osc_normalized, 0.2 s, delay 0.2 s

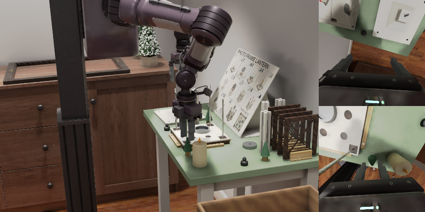R 270 -187 77, 0 0 -100, 37 -93 0, 34. L 412 375 136, 0 0 -100, -97 -23 0, 110. Base. Camera -124 -1646 682, 19 93 -31, 98 -21 -4

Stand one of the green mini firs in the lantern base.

[0.000, 0.000, -0.018, 0.000, 0.000, 0.000, 0.38, 0.000, 0.000, 0.000, 0.000, 0.000, 0.000, -1.00, 0.000, 0.000, 0.000]
